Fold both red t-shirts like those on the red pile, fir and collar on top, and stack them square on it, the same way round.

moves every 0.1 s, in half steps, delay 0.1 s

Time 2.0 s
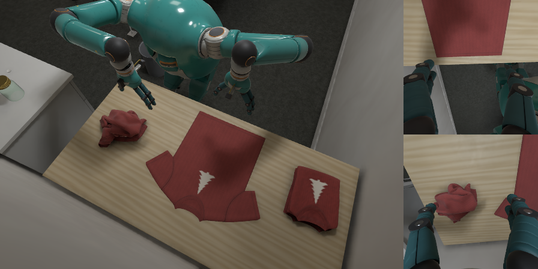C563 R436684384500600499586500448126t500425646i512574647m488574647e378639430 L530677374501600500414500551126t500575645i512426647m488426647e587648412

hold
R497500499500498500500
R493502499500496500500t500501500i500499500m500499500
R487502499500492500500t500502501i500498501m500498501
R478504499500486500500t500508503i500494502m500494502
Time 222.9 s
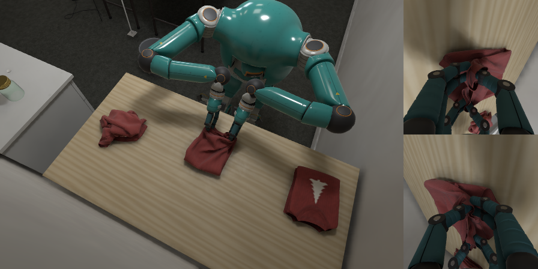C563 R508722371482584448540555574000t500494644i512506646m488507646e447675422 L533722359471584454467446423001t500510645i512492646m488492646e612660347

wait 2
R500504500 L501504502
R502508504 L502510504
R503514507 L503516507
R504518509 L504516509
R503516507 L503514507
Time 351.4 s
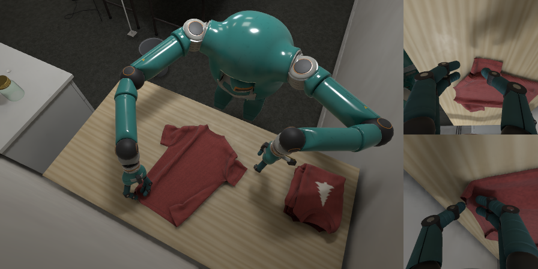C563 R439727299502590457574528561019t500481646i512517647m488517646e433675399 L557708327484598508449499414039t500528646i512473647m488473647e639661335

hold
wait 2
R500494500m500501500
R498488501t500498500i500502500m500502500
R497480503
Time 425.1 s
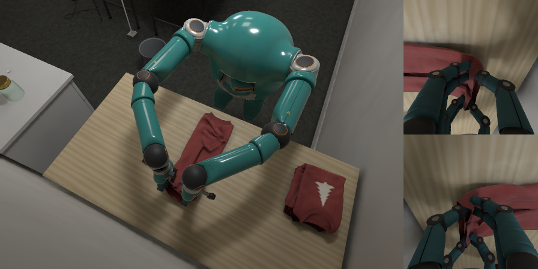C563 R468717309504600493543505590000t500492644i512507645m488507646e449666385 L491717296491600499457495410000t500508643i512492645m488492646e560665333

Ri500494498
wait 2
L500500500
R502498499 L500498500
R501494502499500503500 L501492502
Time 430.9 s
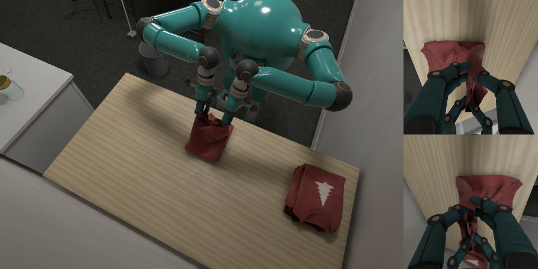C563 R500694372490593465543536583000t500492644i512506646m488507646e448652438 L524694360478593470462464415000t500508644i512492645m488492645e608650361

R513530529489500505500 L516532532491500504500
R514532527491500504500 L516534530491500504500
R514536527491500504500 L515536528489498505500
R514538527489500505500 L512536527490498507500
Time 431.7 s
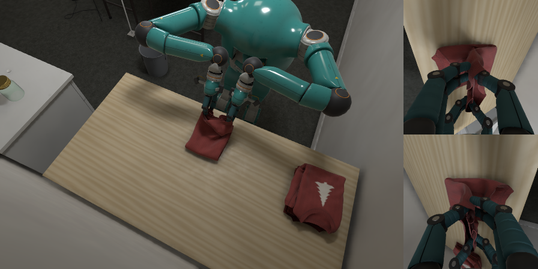C563 R506710384482585450540553575000t500492644i512506646m488507646e446658438 L531710373472585455467447422000t500508644i512492645m488492645e609657359

R507534516493502503500e504528489 L508534518493500503500
R508530514495502502500e503536488 L508530514495500502500
R504522509496500502500e506520493 L504522509496500502500
R502514505 L502516505498500501500
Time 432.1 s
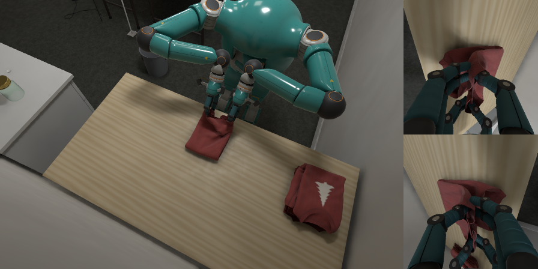C563 R508717387480582446540557572000t500492644i512506646m488507646e447663437 L532717377470582451468443425000t500508644i512492645m488493645e607660359

R501504502498500501500 L501504502498500501500
hold
R500500500
hold
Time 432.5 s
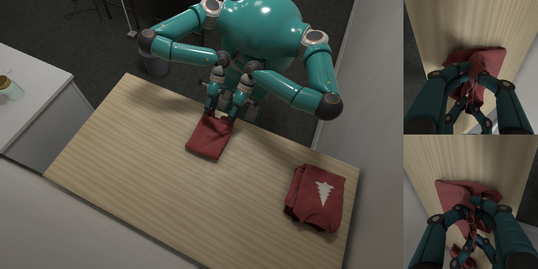C563 R508718388480581445539558571000t500492644i512506646m488507646e447664436 L532719377470581450468442425000t500508644i512492645m488493645e606661359

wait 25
R500504500 L501504502
R501508502 L501508502
R502514505 L502516505
R504520509502500499500 L503520507502500499500
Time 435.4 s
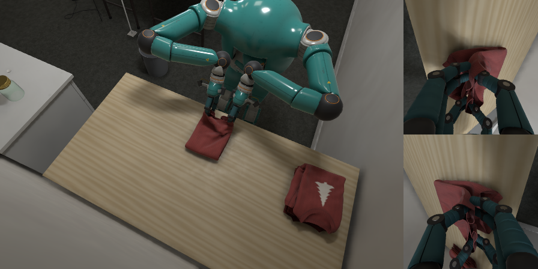C563 R508719388480581445539558571000t500492644i512506646m488507646e448664436 L532719377470581450469442425000t500508644i512492645m488493645e606662359

R504524509 L504522509
R503522507502500499500 L503522507
R502516505 L502516505
R502510504 L503510503502500499500
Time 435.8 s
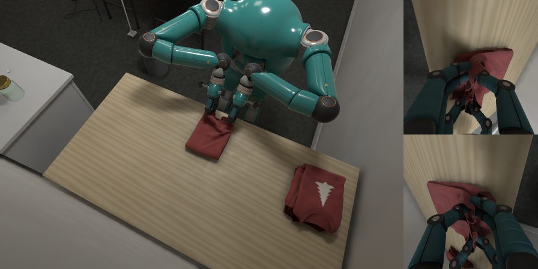C563 R509724390480582446539557572000t500492644i512506646m488507646e448667435 L533724379470581450468442425000t500508644i512492645m488493645e605665359

R502506504502500499500 L503506503504500498500
R502504504504500498500 L502504504504500498500
R502502505507498497500t500505498i500497499m500496499 L502502505507500497500t500496499i500503499m500503499
R504502509511498495500t500499500i500503500m500502500 L504502509511502495500t500502501i500497501m500498501
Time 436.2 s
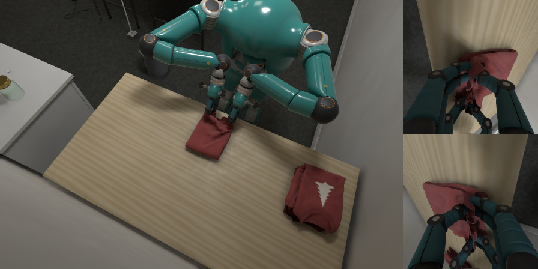C563 R509726391481582447540556573000t500492644i512506646m488507646e448668435 L534726380471583452468444424000t500508644i512492645m488493645e605666359

R507502510513500494500t500494501i500507501m500506501 L504502509511502495500t500506502i500494502m500494501
R507504510513500494500t500494501i500507501m500506501 L505504511513500494500t500507502i500493502m500493501
R505504511515498493500t500493501i500507501m500507501 L505504511515500493500t500507501i500494501m500494500
R504502514514498492500 L506502513514502492500m500496500
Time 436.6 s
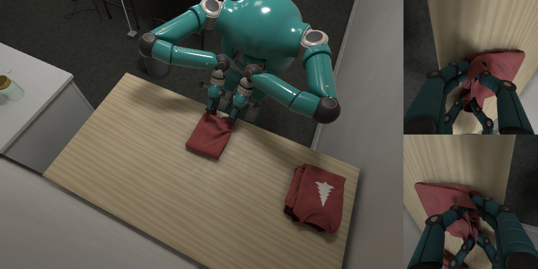C563 R511726393484587454541548578007t500487645i512511646m488511647e447668436 L535726382474587459465452419008t500513645i512488647m488488646e607666359

R506502513514500492500t500497500i500504500 L508502512514502492500i500497500m500497500
R506502513516500493500t500497500i500503500m500503500 L506502513516502493500t500502500i500497500m500497500e505492502
R508500512516498493500 L506500513516502493500
R508500514516498493500t500497500i500503500m500503500 L508500514516500493500t500503500i500497500m500497500
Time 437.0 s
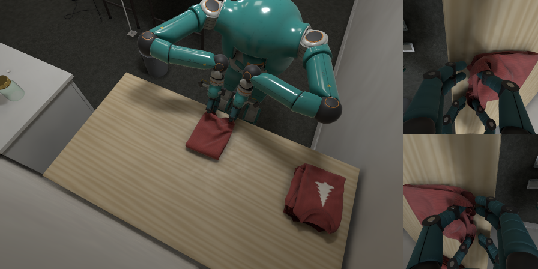C563 R512727396490593465543536583017t500482646i512516647m488516647e446667437 L536727385478593470462464415017t500518646i512483647m488483647e608665359

R507502515516498493500 L508502514514500492500m500498500
R507498515514500492500t500498500i500503500m500503500 L509498516514502492500t500503500i500497500m500497500
R508490518512500492500 L508490518513502494500m500498500
R510484522511498495500t500498500i500503500m500503500 L509484520511500495500t500502500i500498500m500498500
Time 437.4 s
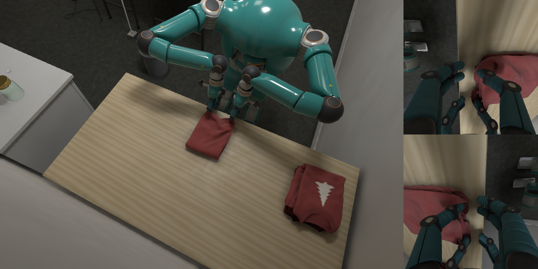C563 R513727399496597476544524587023t500479646i512519647m488519647e446667438 L538727389484597481459476412023t500521646i512481647m488481647e609665359

R508478518509498496500t500498500i500502500 L508480518511502495500m500498500
R507476515509500496500t500498500 L507476515511502495500t500501500i500498500
R503476507509500496500 L505474506507500497500t500501500
R503476501507500497500t500499500i500501500 L503474501505500498500m500499500
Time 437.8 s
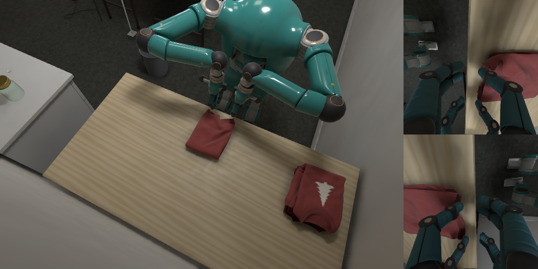C563 R515723404499599483544516589027t500477646i512522647m488522647e446664438 L540723393487599489458485411027t500523646i512478647m488478647e610663359

R499474498505500498500 L500474500505500498500
R499472498t500499500 L500474500505500496500t500501500
R499472498504500498500 L499474498
R499474498504500498500 L498474496504500498500
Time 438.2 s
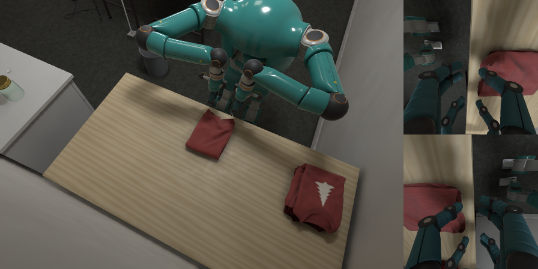C563 R515717404501599487544511589029t500476646i512523647m488522647e446662439 L540717393489599493458489410029t500523646i512477647m488478647e610660359

R498480496 L498480496
R498488496502500499500 L499488498
L499494498
hold
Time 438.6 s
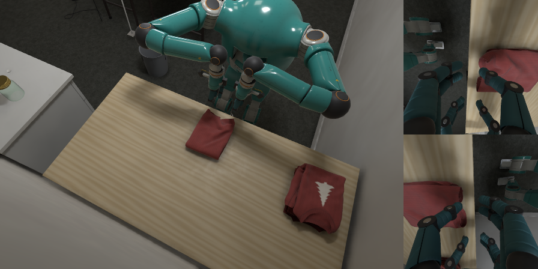C563 R515713403502599489544509589029t500476646i512523647m488522647e446659439 L540713393490599495458491410029t500524646i512477647m488477647e611658359

R500500500
hold
B502500500
B510499499
B522499498
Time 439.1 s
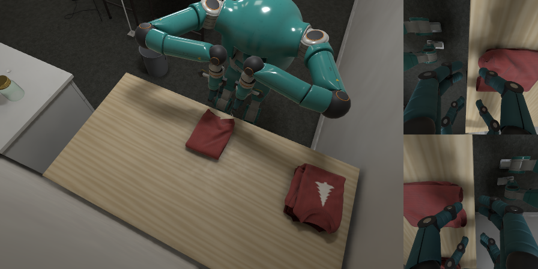C563 R515712403502599489544509589029t500476646i512523647m488522647e446659439 L540712392490599495458491410029t500524646i512477647m488477647e611658359

B531498497
B531498497
B519499498
hold
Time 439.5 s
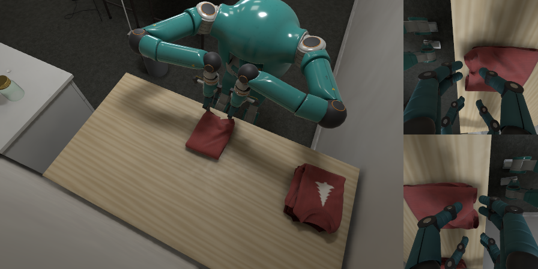C563 R509713393502599489545508589029t500476646i512523647m488522647e440659430 L533713382490599495457491410029t500524646i512477647m488477647e604658349

hold
L502498505
hold
hold
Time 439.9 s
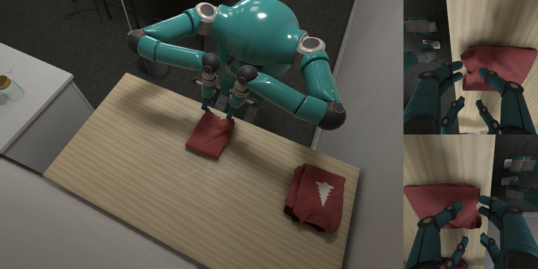C563 R509712393502599489545509589029t500476646i512523647m488522647e439659429 L533712382490599495457491410029t500524646i512477647m488477647e603658348

hold
hold
hold
R498498495502500499500i500501500m500501500 L498498495502500499500i500499500m500499500
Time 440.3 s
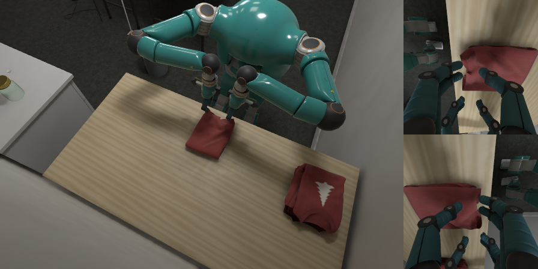C563 R508712393502599489545509589029t500476646i512523647m488522647e439659429 L533712382490599495457491410029t500524646i512477647m488477647e603658348

R495494489503500497500t500499500i500502500m500502500 L494494487503500497500t500502500i500498500m500498500
R493492479506500493500 L490492478506500493500
R488490468509500490500t500497500i500503500m500503500 L485488467509500491500t500503500i500497500m500497500
R484488455511498486500 L482486455512500488500
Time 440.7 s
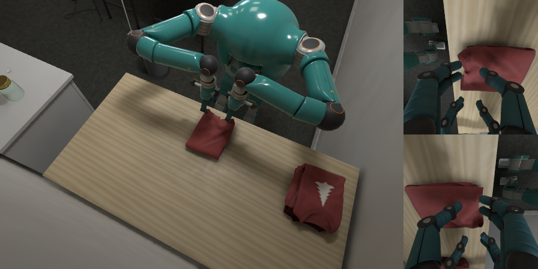C563 R507711390505600492545505589032t500475646i512524647m488524647e439660429 L532711379492600497457494410032t500525646i512476647m488476647e603658348

R480486445512498484500t500497500i500503500m500503500 L477486444513502485500t500503500i500497500m500497500
R476490441513498481500t500497500m500503500 L473492440514502483500
R473496440513498481500i500502500 L470496439517500484500t500502500i500498500m500498500
R470502439511500486500 L469502440514500487500
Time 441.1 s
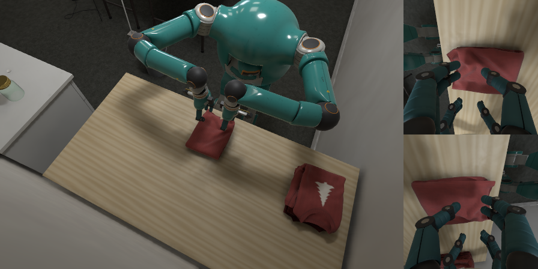C563 R503709377519598503543489589039t500471646i512527647m488527647e440664427 L527709366505599510457511411039t500529646i512473647m488473647e596659348

R472508438512500492500t500499500i500502500m500502500e522506475 L469506440510500493500t500501500i500498500m500498500
R471516441511500495500 L469514441509500496500
R471520441509500496500t500499500 L471522441511500495500t500501500
R472526442509500496500m500501499 L473528444510500493500
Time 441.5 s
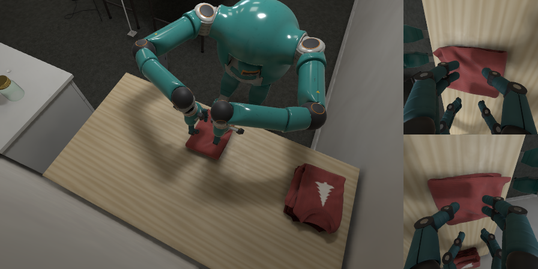C563 R497711364525596512542478588042t500470646i512529647m488529647e446666420 L520711353511598519457522412042t500530646i512471647m488471647e586662350

R474530446509502496500 L473530449509500496500t500501500m500499500
R478528455507502497500t500499500 L477528458505500498500
R483524466505500498500 L485524467504500498500
R489516476 L490516478502498499500
